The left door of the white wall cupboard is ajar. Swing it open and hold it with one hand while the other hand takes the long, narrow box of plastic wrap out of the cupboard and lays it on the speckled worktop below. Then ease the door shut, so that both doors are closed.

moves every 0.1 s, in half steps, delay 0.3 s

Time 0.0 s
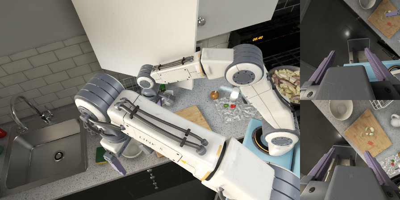C551 R483680368500600500548500587080e551596350 L473622301500600500548500587080e533584267

hold
R507506495502500500500 L503500505504500499500
R520514489508502499500 L508502514509500498500
R542528483514504501500 L515504527518498493500
R562540481520506502500 L521506538526498491497
R584550485522508504500 L529508552535498486500
R603552492523510506500 L532510561541498485500
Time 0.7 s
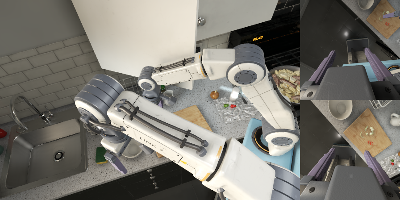C551 R486682367500600504549497587080e553594349 L474623303501600504548496587080e534584267

R617546505523510508500 L535508565544498484500
R622536520522512512500 L536506568546496484497
R623520537522512514500 L536504570546496482500
R621504551521512516500 L536502570546496482500
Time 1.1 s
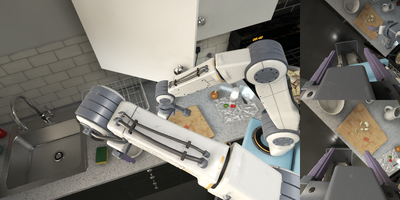C551 R501690365497599517554487583080e564588344 L479625312509596525546474585077e536583265

R612486565521512518500 L534500569546496482500
R604468578523512518500 L534498569546496482500
R589452590525512521500 L534496569546494482500
R574438597526512523500 L534496569544494482496
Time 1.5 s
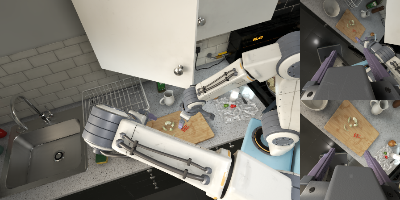C551 R521692373490595529561483578080e581583342 L485625323518585549541448575074e540583263

R555426601526512525500 L536494568544494482500
R536416606528512527500 L536492568544494482500
R513408606528512527500 L536490568546494482500
R493402602529512530500 L534488567544492480497
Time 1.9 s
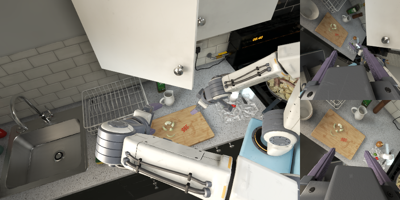C551 R534683388480588543568481571080e600582337 L491625335524568569532427561070e543582261

R472396597529510532500 L534488567544492480500
R457394590528508534500 L534486567544492480500
R444390583526506533500 L535484565544492482500
R435390576523506533500 L535484565544490480500
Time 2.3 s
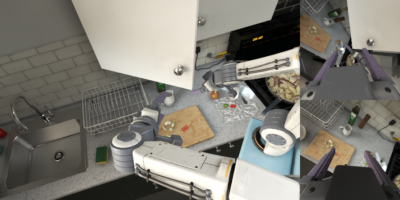C551 R534667405469576557576483563080e606583332 L497623346528545585521411541067e544582261

R428388570521504532500 L534484561542490481500
R425388564519502532500 L532484557538490481497
R426392560517502530500 L528486548533492484500
R429398552517502528500 L521488538527494487500
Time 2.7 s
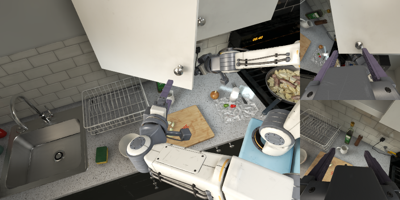C551 R524650418458561567580490559080e603582333 L503620357527519594509402518067e545582261

R439414544514500523500 L514492525518496491500
R451432534511500518500 L508494514
R469452523508500514500
hold
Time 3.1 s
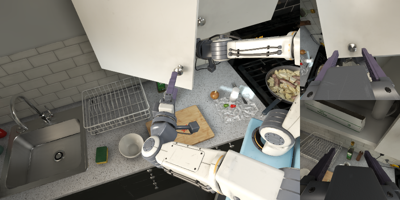C551 R512633427451547573582497558080e598582336 L507618364524502597500400502064e543582263

hold
hold
hold
L502500502500500500495
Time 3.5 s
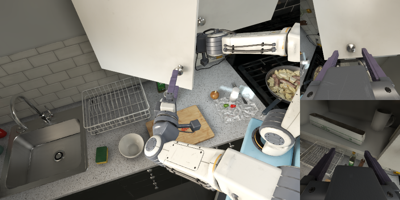C551 R508627430448542574582500557080e597582338 L507618365524500597500400500064e543582264

L504500513
L507498528500500500489
L512498545
L515498553500500500495
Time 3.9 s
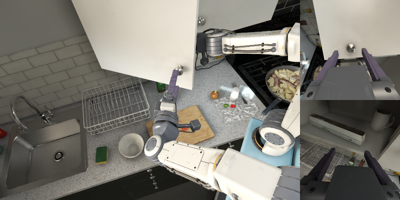C551 R508627430448542574582500557080e597582338 L507618365524500597500400500059e543582264

L515498553
L514496547
L510498532
hold
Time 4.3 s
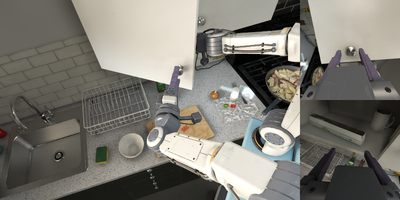C551 R508627430448542574582500557080e597582338 L509618373524500597500400500048e541583267

hold
L500500500500500500482
hold
hold
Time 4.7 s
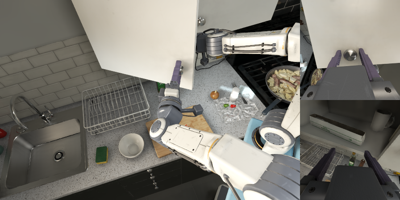C551 R508627430448542574582500557080e597582338 L511617377524500597500400500048e540583268

L500500500500500500494
L500500500500500500493
L500500500500500500504
hold
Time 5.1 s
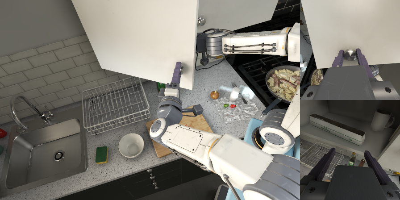C551 R508627430448542574582500557080e597582338 L510617377524500597500400500034e540583268

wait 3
L498500498
L490500486
L479500468500502500500
L463500445
L447500423500502500500
L431500408
L420500402500502500500
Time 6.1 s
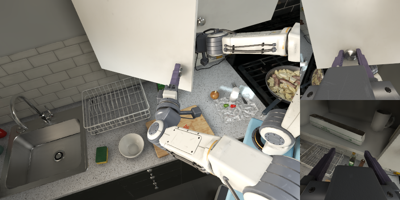C551 R508627430448542574582500557080e597582338 L508617373525500597500400500034e540583267

L412500403
R498500502 L405500407500502500500
R487498504496500501500 L398500412
R472494507489500502500 L393500415500502500500
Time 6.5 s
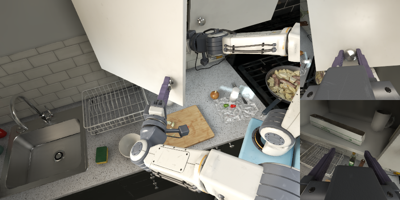C551 R508627430448542574582500558080e597582338 L497617357528500596500400500034e537583265

R453490514483500503500 L386500422
R438486517477500504500 L383500430500502500500
R429482522471496505500 L383500438
R422480524468494508500 L384500446500500500500
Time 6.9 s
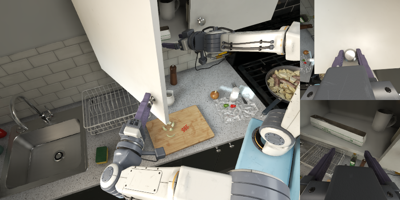C551 R505626431447545572582503557080e594582340 L480617343530500595500400500034e525586265

R424480525466490508500 L386500455500500500500
R433482524468488508500 L389500461
R446484519474488507500 L402500468500500500500
R461486513480490507500 L423500478500500500500
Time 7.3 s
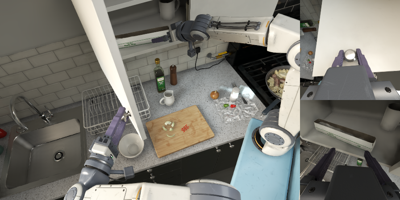C551 R493623435445555563581516557080e584583348 L462618333532500595500400500034e510593263

R476490508487494506500 L450500487
R489494504493496503500
hold
hold
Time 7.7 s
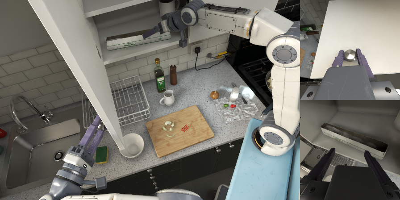C551 R485621438439560552576527559080e578585355 L447618328533500594500400500034e498601262

hold
R497502526502500502500
R492502553503500505500
R489502583505500507500
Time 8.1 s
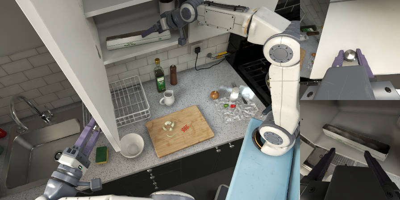C551 R485621438439560551576527559080e578586355 L447618328533500595500400500034e497602262

R488502597507500507500
R489510596
R490520588
R491534570498500498500
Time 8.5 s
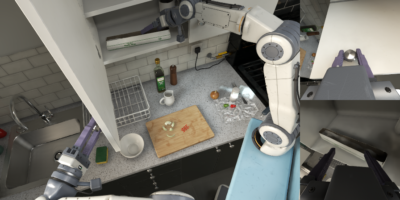C551 R484621449437557552575528560080e574588362 L447618328532500595500400500034e497601262

R493542550495502495500
R496534520491502496500
R500522488490500500500
R506508454491492502500
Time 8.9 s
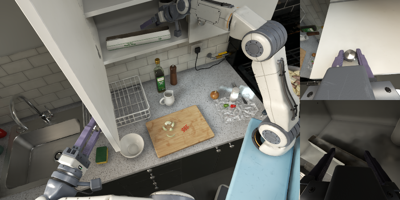C551 R482626462437558552575528560080e568594372 L447618328532500595500400500034e497601262

R511504429494482501500
R510502412494472499500
R509504408496468499500
R506502412496468499500
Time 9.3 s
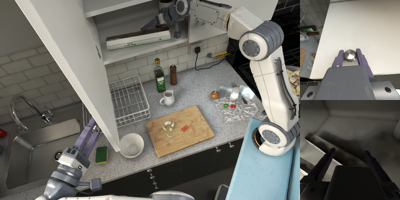C551 R483628457435560547573531561080e570592370 L447618328532500595500400500034e497601262

R504500423498472500500
R501502447498480500500
R499500471
hold
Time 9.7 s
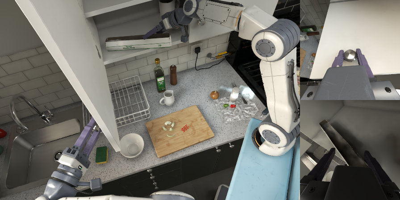C551 R484628443429561534562532572080e575588364 L447618328532500595500400500034e497601262

hold
hold
R500500500
R497500504502496498500
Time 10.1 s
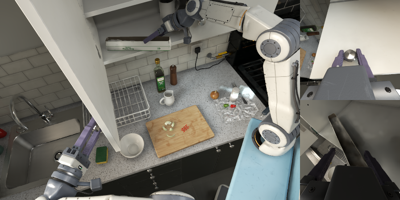C551 R484628439427561531558532575080e576588362 L447618328532500595500400500034e497601262

R492500509509488496500
R487498514516478491500
R481498513521470487500
R478500508523466486500
R477502504523464486500
R476504500525462486500
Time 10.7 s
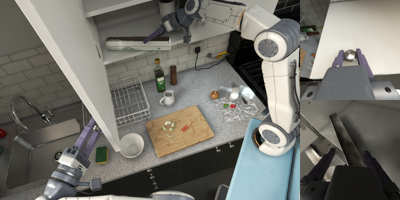C551 R482628440427562528553526581080e574589366 L447618328532500595500400500034e497601262

R476506498525462486500
R474512497521466487494
R472524499516474491500
R471534503509484496494
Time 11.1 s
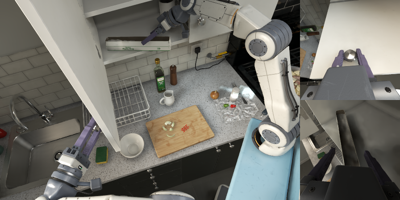C551 R478629441427565521534508594080e570593370 L447618328532500595500400500034e497601262

R471540503
R477536504
hold
hold
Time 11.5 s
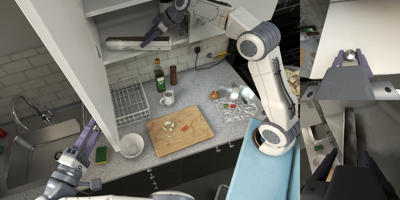C551 R474633441428567517523501597068e566596374 L447618328532500595500400500034e497601262

hold
R500500500500500500476
hold
hold
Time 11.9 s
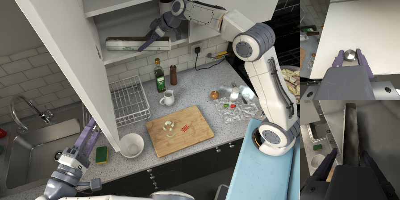C551 R472636441427567517523501597068e565597375 L447618328532500595500400500034e497601262

R500500500500500500492
hold
hold
R502494498
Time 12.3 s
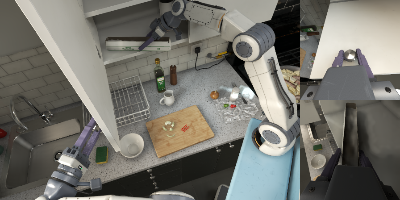C551 R472637441427567516523501597047e565597375 L447618328532500595500400500034e497601262

R505486495
R515476484500500500505
R528468471502500500500
R536470460
R538472456
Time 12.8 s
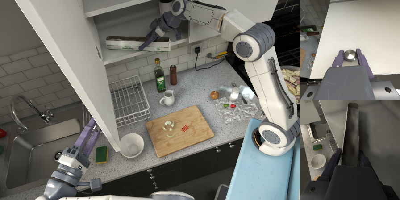C551 R472636441428567516523501597047e566596374 L447618328532500595500400500034e497601262

R531480465
R520488479
hold
hold
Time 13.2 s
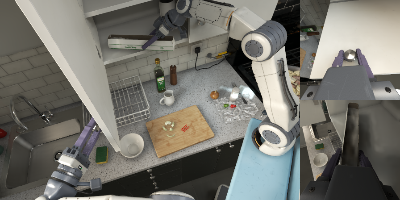C551 R478631435428567517523500597047e572591367 L447618328532500595500400500034e497601262

hold
hold
R503494482500504500500
R507490463500508500500
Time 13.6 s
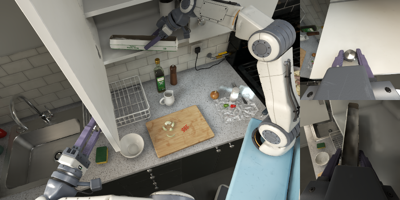C551 R479630433428567517523500597047e573590366 L447618328532500595500400500034e497601262

R515486431500514498500
R523484409500518498500
R530490390502520498500
R538500381502522500500
R548520383500522500500
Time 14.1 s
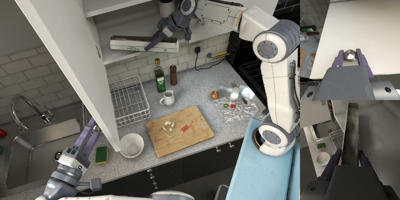C551 R481629427429567521528500596047e577586358 L447618328532500595500400500034e497601262

R554542394500520502500
R560568415498518502500
R562590436498518502500
R564608461498516502500
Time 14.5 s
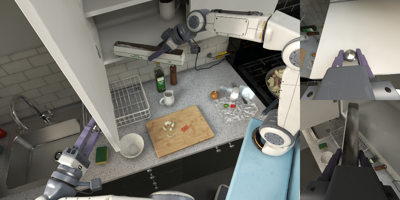C551 R487630408433567531540499592047e590582343 L447618328532500595500400500034e497602262

R562620483498516502500
R560626507498516500500
R558626525498518500500
R558624541500520498500
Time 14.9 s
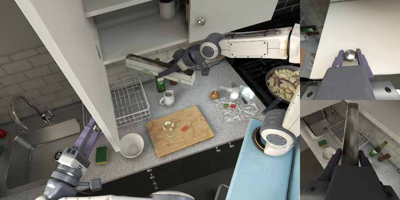C551 R497645398435567537549500587047e599582337 L447618328532500595500400500034e497601262

R558622551500520498500
R556618561500522500500
R556614569500522500500
R557610576500524500500
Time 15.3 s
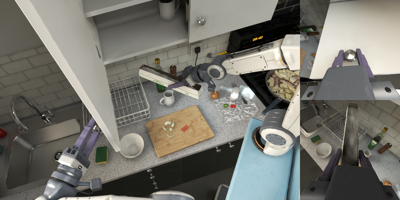C551 R507666402439567543558500581047e593582340 L447618328532500595500400500034e497601262

R561606580500524500500
R565604581500526500500
R566604581502526500500
R569604578502526498500
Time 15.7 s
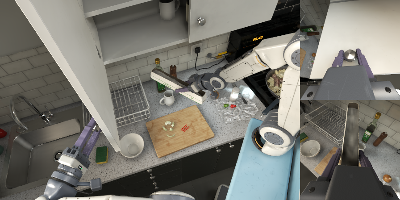C551 R516685413445567550568501574047e581584353 L447618328532500595500400500034e498601262

R574604574502526498500
R577602569500524500500
R580604563500524500500
R581604559500524500500
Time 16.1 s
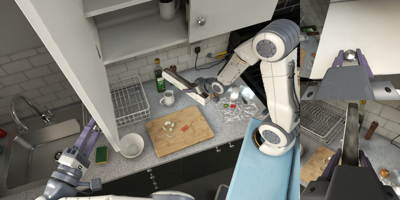C551 R526703426453567557578500563047e571593371 L447618328532500595500400500034e498601262

R581606556502524500500
R582608552502524500500
R579612545500524500500
R572618540500524500500
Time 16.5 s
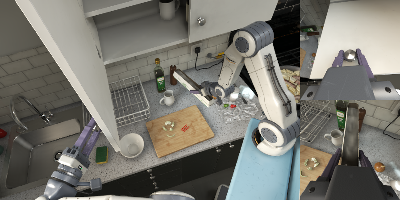C551 R539720437461567563586500552047e568606391 L447618328532500595500400500034e498601262

R565620534500526500500
R550620525500524500500
R537616519500520500500
R523602510500514500500
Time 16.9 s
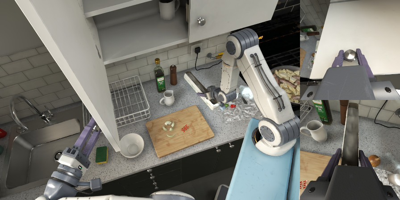C551 R552739445470567568592500540047e569626407 L447618328532500595500400500034e498601262

R513586504500510500500
R506564501
R502544498
R500524498
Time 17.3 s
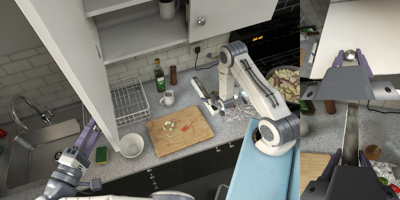C551 R558758448478567571596500529047e568644414 L447618328532500595500400500034e498601262

hold
R500502500
hold
hold
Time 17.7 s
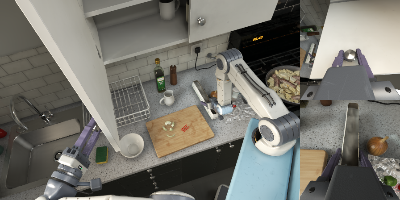C551 R558765448479567571596500528047e567650415 L447618328532500595500400500034e498601262

R500502500
R500506500
R500510500
R500512500
R500514498
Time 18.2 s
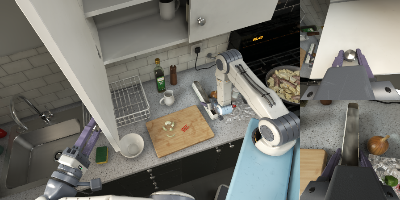C551 R558766448479567571596500528047e567651415 L447618328532500595500400500034e498601262

R500514498
R500514498
R500498500
hold
